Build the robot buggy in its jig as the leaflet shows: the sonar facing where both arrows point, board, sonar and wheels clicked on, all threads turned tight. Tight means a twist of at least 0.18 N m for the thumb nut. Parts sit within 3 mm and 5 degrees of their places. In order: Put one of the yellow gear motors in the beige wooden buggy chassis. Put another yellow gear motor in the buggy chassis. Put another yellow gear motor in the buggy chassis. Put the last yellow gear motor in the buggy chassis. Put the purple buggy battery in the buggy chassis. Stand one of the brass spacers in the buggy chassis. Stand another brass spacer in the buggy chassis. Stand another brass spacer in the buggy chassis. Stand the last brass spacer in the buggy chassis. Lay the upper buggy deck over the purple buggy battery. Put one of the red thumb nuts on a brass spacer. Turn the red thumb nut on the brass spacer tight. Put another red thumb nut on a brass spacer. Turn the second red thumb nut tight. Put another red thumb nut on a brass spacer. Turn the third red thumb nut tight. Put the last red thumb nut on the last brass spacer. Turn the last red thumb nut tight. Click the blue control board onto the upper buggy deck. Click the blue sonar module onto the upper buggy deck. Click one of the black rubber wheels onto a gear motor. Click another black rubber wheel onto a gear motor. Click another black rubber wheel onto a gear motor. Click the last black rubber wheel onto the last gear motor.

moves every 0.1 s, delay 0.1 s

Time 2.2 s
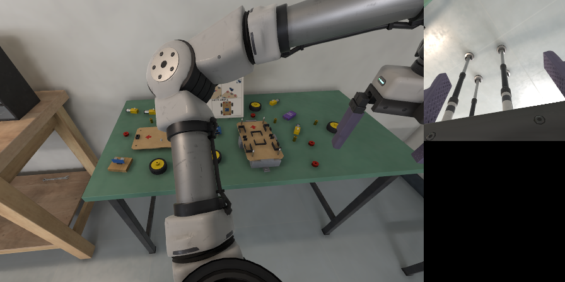C544 R569555303500600500596500473110e489533323 E515544

hold
R500498500
R500492500e500492500
R500483500e500483500
R500475499e500476500
R500472499e501475499
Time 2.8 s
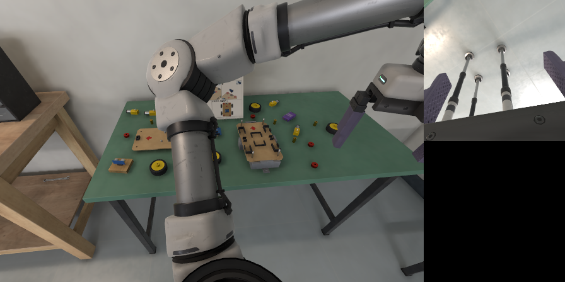C544 R567555302500600500596500473110e488533322 E515544

R500474500e501476499
R500477501e500477500
R500477500e500477500
R500478500e500477500
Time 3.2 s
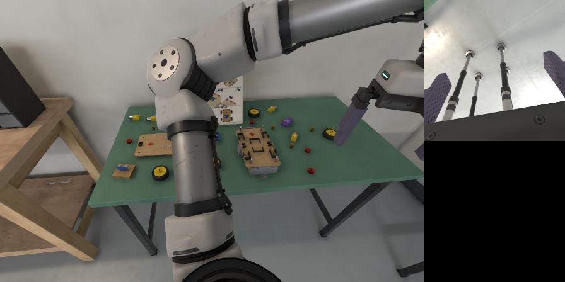C544 R571551300500600500596500473110e492530320 E515544

R500478500e500478500
R500481500e499479501
R500487500e499483501
hold
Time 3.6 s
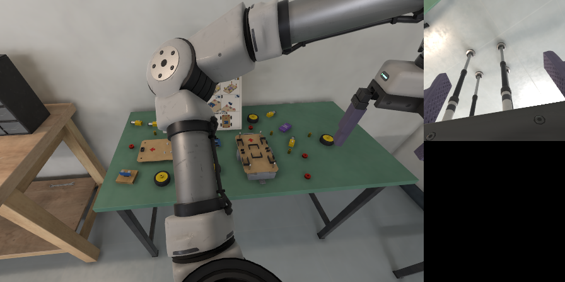C543 R567553301500600500596500473110e488531321 E515544

hold
hold
hold
hold
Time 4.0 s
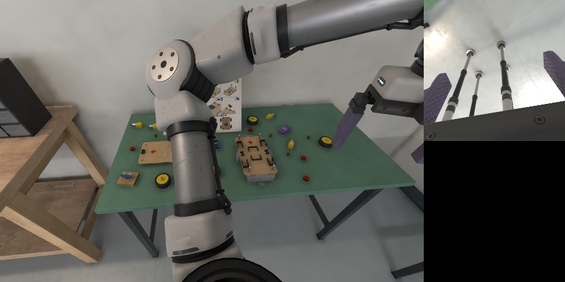C543 R567556301500600500596500472110e487533322 E515544

hold
B504497505
B513490515
B524482528
B535475540
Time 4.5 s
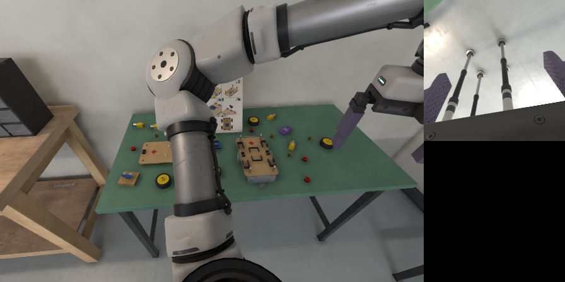C543 R567556303500600500596500473110e488533323 E515544

B544470550
B551466557
B555463563
B558461566
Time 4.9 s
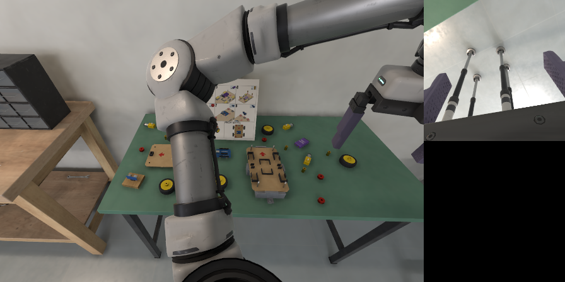C544 R566556307500600500597500476110e486533326 E515544

B558461566
B556462563
B552465559
B546469552
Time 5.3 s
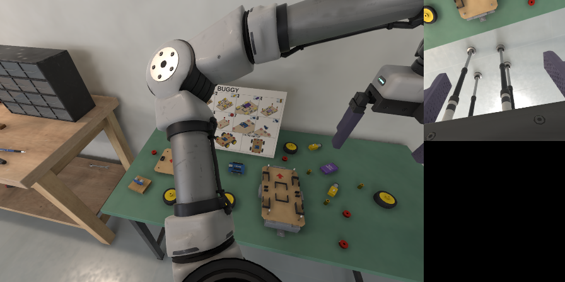C544 R568556310500600500597500475110e488533329 E515544

B537475543
B527481532
B516488520
hold
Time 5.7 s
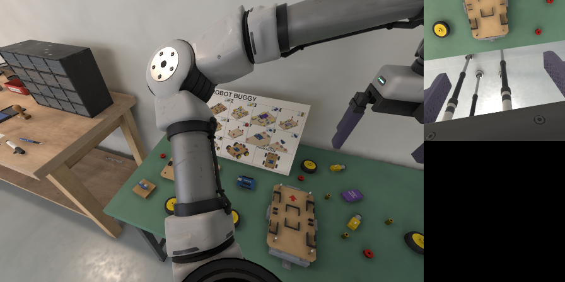C545 R567555299500600500596500473110e487532319 E515544

hold
hold
hold
hold
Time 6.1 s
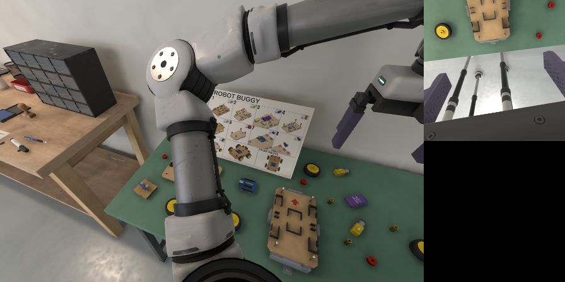C543 R567556299500600500596500473110e487534319 E515544

hold
hold
hold
E488506
E463518
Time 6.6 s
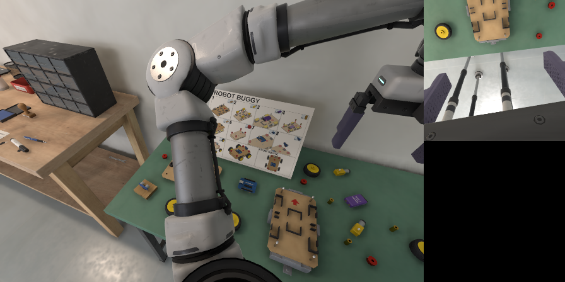C543 R567556299500600500596500473110e487534319 E515544

E433531
E415540
E418538
E443527
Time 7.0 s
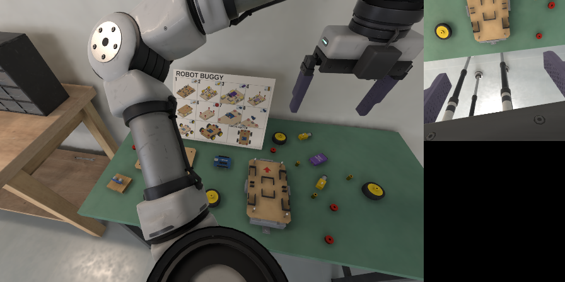C549 R550555315500600500600500492110e468532319 E501550

hold
hold
hold
hold
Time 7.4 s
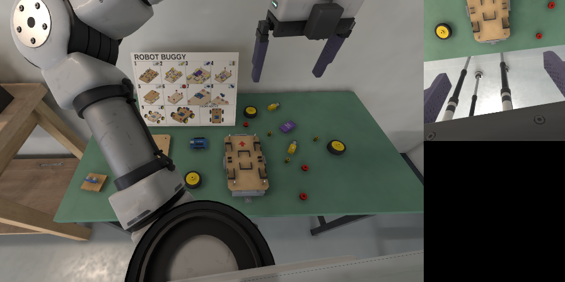C555 R535554324500600500599500511110e453531312 E493554

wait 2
R502505504501499500500
R505511509501499501500
R511521519503498502500
R516530528504496502500
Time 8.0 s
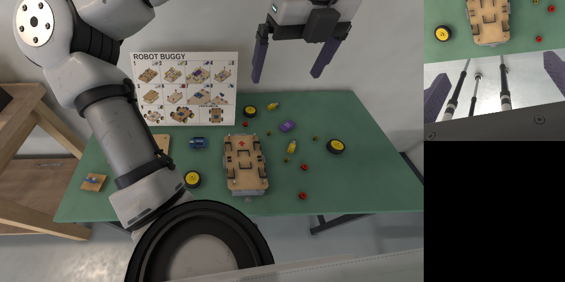C555 R536556326499600501599501512110e453531313 E493554

R520538535505495503500
R522543539506494503500
R523546542507494503500
R523546542507494502500
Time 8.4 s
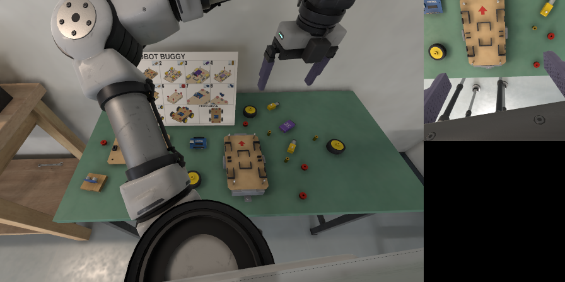C555 R544572340494600508598504520110e460534319 E493554

R523546542507494502500
R523545542508494503500
R524546543508494503500
R524545543508494502500
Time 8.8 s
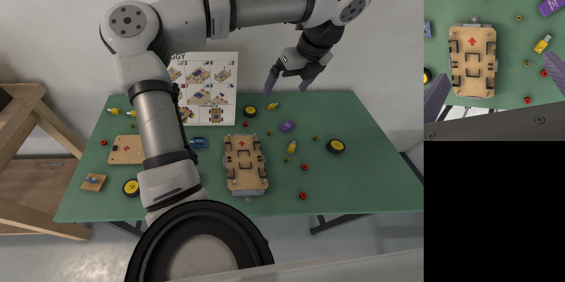C555 R553590356489598516596506528110e470539326 E493554

R524546543508494502500
R523545542508495502500
R524545542508495502500
R524545542508495501500
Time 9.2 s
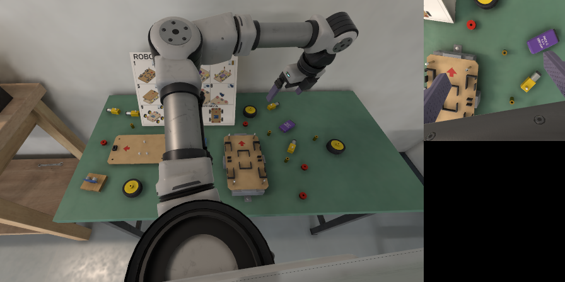C555 R563608373485596524593506536110e484546332 E493554

R524546542508494501500
R524545543508494501500
R524545543508495501500
R524544542508495501500
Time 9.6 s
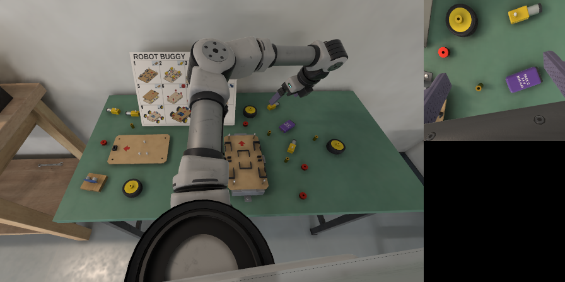C555 R573626389480593532590504544110e499557336 E493554

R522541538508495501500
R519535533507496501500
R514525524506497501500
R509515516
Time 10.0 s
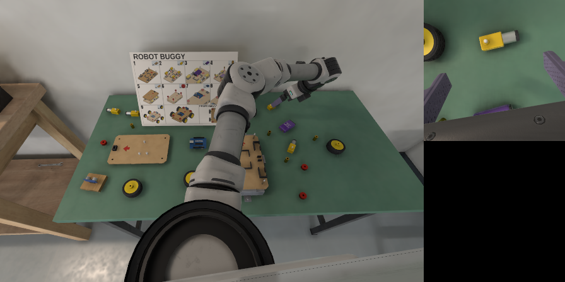C555 R581642403476589538587501550110e517570336 E493554

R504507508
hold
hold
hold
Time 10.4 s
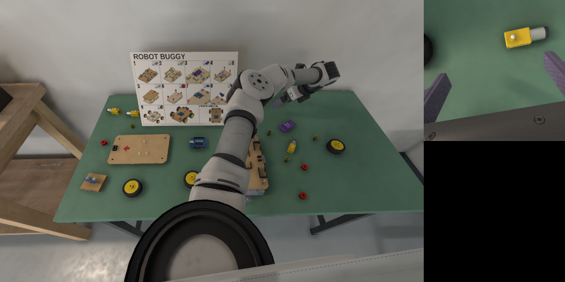C555 R582645406476588540586501551110e523574335 E493554

R500496500
R500492500
R500489500
R500490500
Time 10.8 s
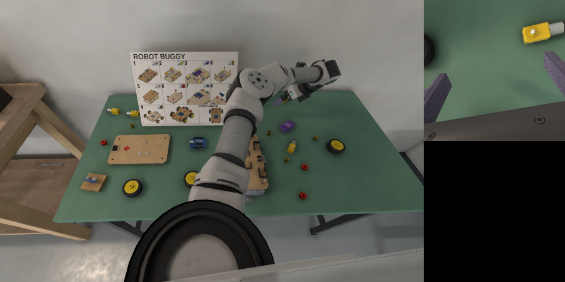C555 R582643406476588540586500551110e522573335 E493554

hold
R500498500
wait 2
B499498500
B499490500
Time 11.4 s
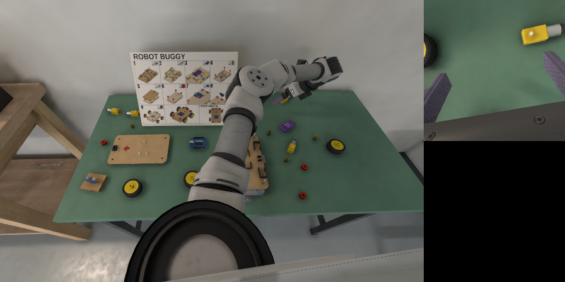C555 R582641406476588540586500551110e522572335 E493554

B498480500
B498471500
B497469500
B498473500
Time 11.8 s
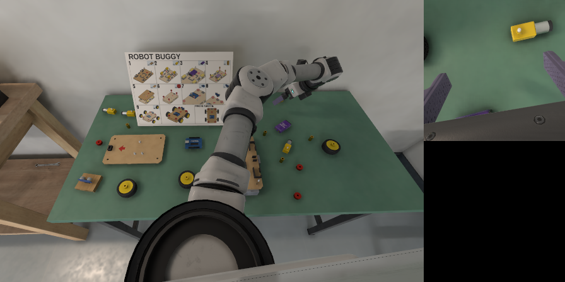C554 R582639408476588540586500551110e521570337 E493554

B498482501
hold
hold
hold
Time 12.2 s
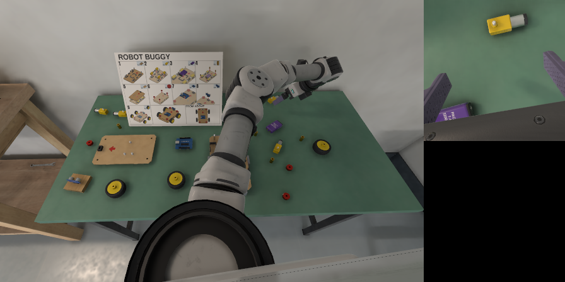C555 R580639409475588540585501552110e521570337 E493554

R500500500
hold
hold
hold
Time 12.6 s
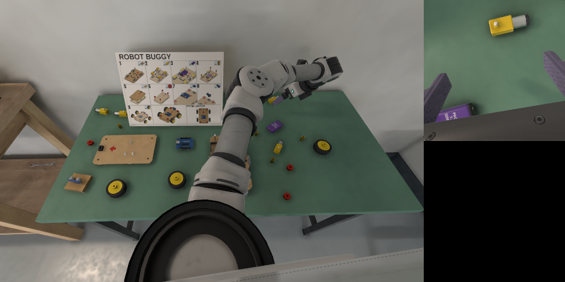C555 R580639409475588540585500552110e521570337 E493554

R498501503
R497503506500501500500
R494507511
R493511515500502500500
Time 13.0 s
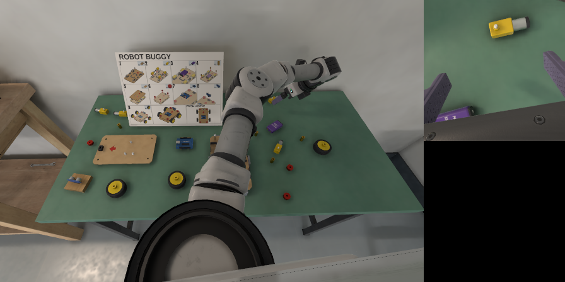C554 R580640411476588540586500552110e521570337 E493554

R493512514501502500500
R495511509
R497506504
R499502502
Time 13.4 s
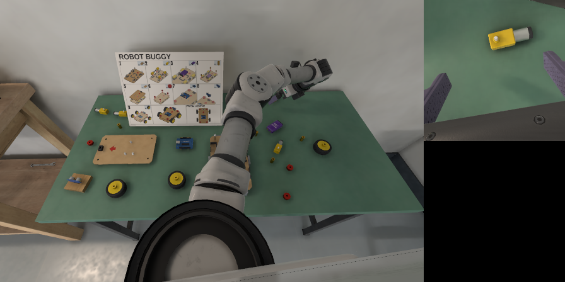C555 R577644415476588541586500550110e521573337 E493554

hold
hold
hold
R500495500
R500490500
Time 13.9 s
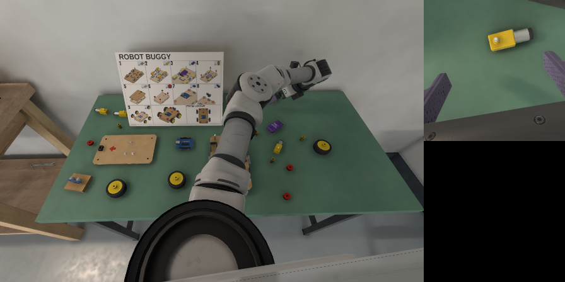C554 R577644416476588541587500550110e522574337 E493554

R500486500
R500488500
R500492500
hold
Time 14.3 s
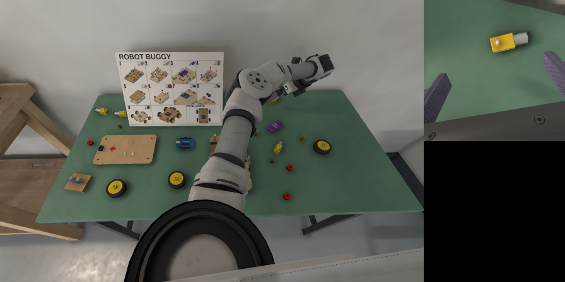C554 R577639416476588541587500550110e521572337 E493554

hold
hold
B504500500
B517498500
B531496500
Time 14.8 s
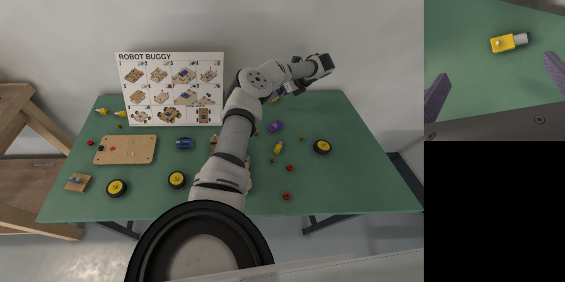C554 R577639416476588541587500550110e521571338 E493554

B540494500
B535495500
B521497500
hold
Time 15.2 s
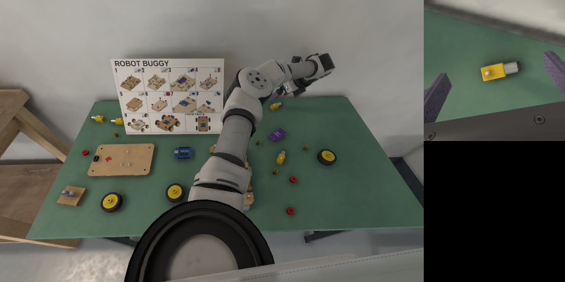C554 R578640416476588541586500551110e522571337 E493554

hold
hold
hold
hold
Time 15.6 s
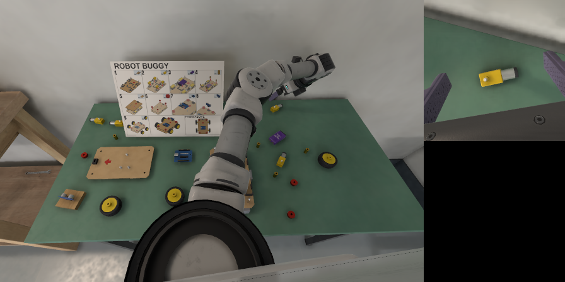C555 R579640412476588541587500550110e522572334 E493554

hold
R503500496499500499500
R506502492497499498500
R511506485495499497500
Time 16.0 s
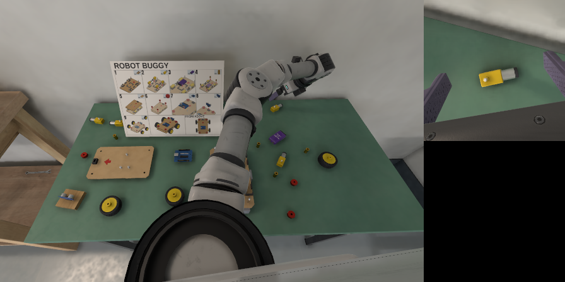C555 R579640411477588541587500550110e522572334 E493554

R514510481494499497500
R514512482495499497500
R509510487496499498500
R504506493
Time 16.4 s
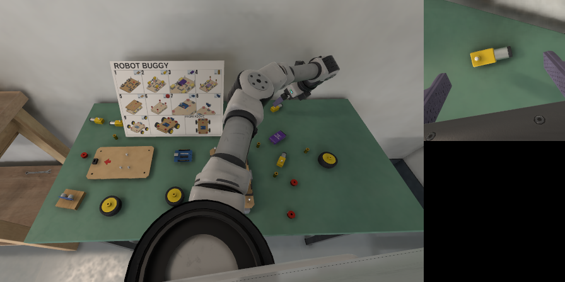C555 R584643405480592534586500551110e523573333 E493554

hold
hold
hold
R499503501500500500461
R498505502
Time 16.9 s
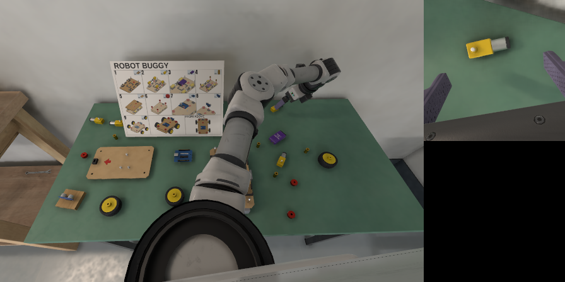C555 R585645403480593532586500551110e524574333 E493554

R497510502
R496513502
R494516503
R494517504
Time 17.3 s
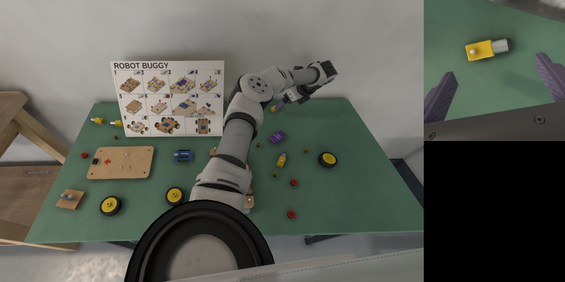C555 R584648404480593532586500551086e523576333 E493554

R494519505
R495520506
R496517505
R498512504
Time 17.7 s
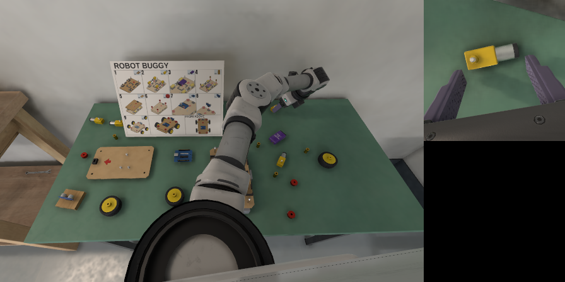C555 R581656406480593532586500552071e523580333 E493554

R499506502
hold
hold
hold
hold
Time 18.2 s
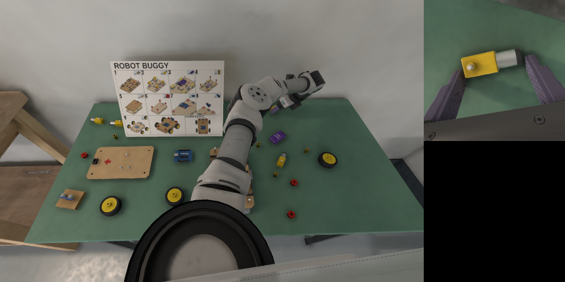C555 R581659407480593532586500551071e524582333 E493554

R500501500500500499489
hold
hold
hold
hold
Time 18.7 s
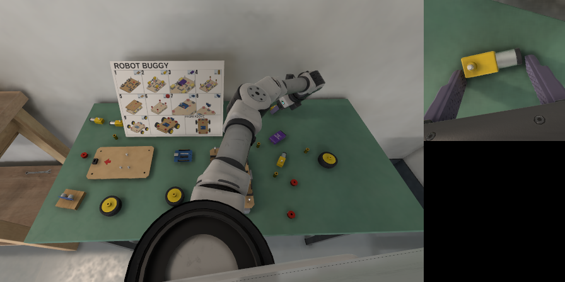C555 R581659407481593532586500551065e524582333 E493554

hold
R500498500
R500493500500500500497
R499483500500500500497
R498473498500499499500
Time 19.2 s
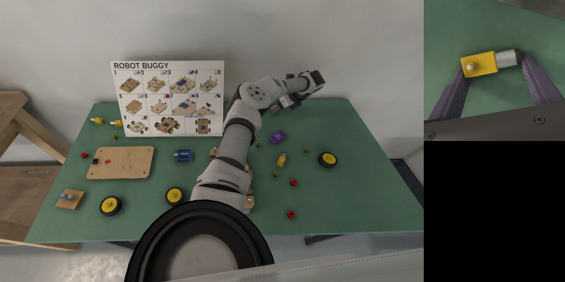C555 R581658406481593532586500551062e523582333 E493554

R493467492500498496500
R487469483500496492500
R478471473499493488500
R471472463498491484500
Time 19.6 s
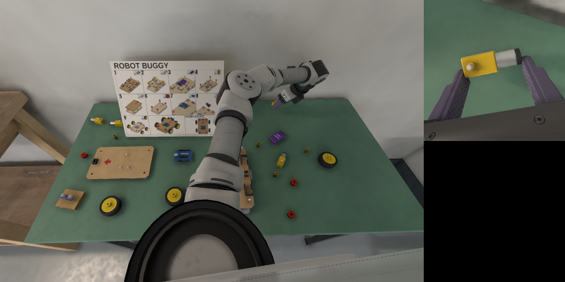C555 R578646403485593532584495554062e514573335 E493554

R466473456497490481500
R463475453496489480500
R463478452495488479500
R464480452494488479500
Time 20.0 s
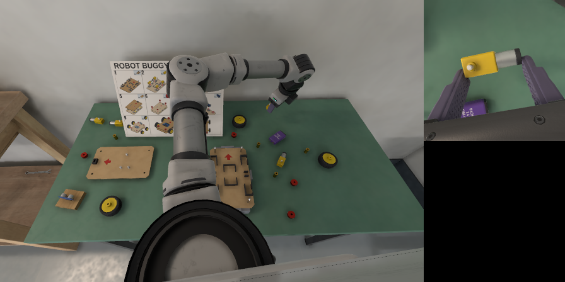C555 R566635387504595530573477564062e482565335 E493554

R464483451493488480500e423508470
R464485451492488480500
R463488452491489480500
R463491452491489481500
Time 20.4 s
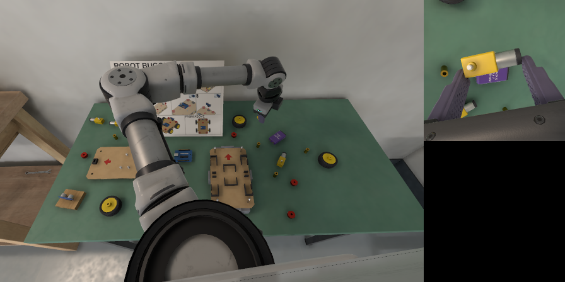C555 R552628368525593525554465577062e452566323 E493554

R463495452490489481500
R464498452489490481500
R463500453488490481500
R463502452487490481500
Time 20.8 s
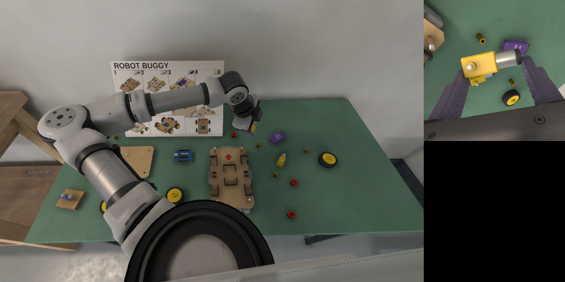C555 R537625350546587519532464588062e427576302 E493554

R463505452487491482500
R464508452486492482500
R463512452485492482500
R463515452484492483500
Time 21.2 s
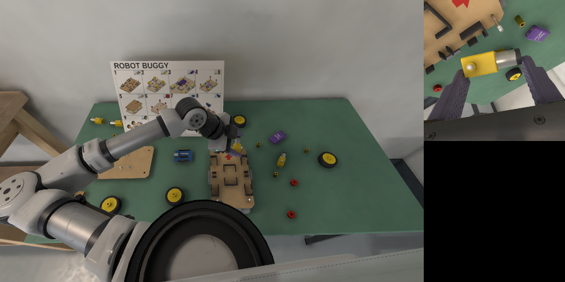C555 R522627331564576512513474596062e412591270 E493554

R464516454485493484500
R468517459486495486500
R474515467489497488500
R482511478492498492500
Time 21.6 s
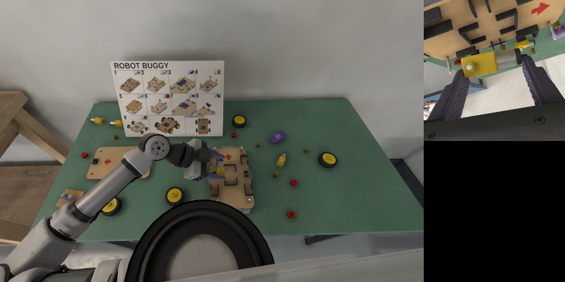C555 R508633312578562506499492600062e413603234 E493554

R490507488495499496500
R496503495
hold
hold
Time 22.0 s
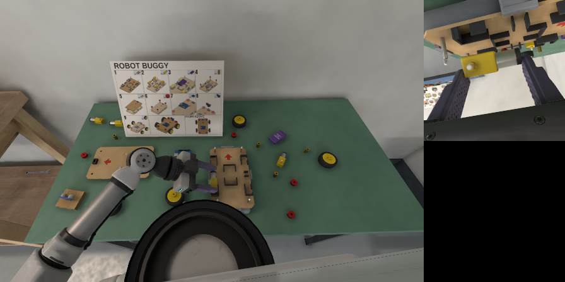C555 R503636306583556503497500600062e416606223 E493554

hold
R500503500e502505499
R501507500499500500500
R502510500
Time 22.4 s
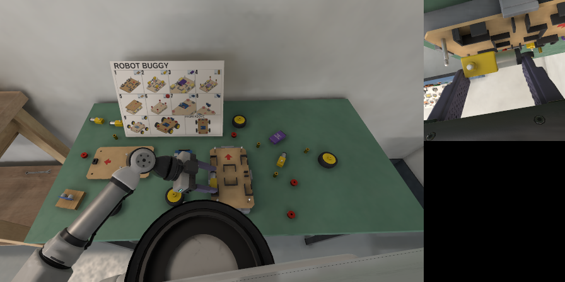C555 R503637306583556503497500600062e416606223 E493554

R503511500499500501500
R503509499
R504507498
R504504498
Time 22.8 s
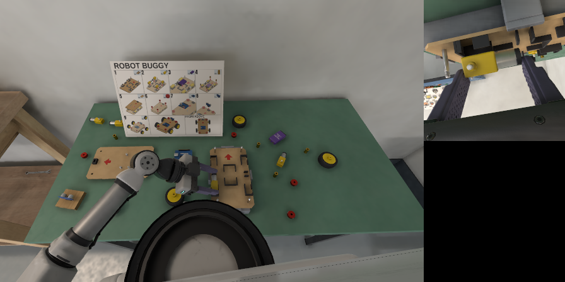C555 R504640306582557502497501600062e417607224 E493554

hold
R501501500
hold
R500501500500500499500
R499501500500500498500
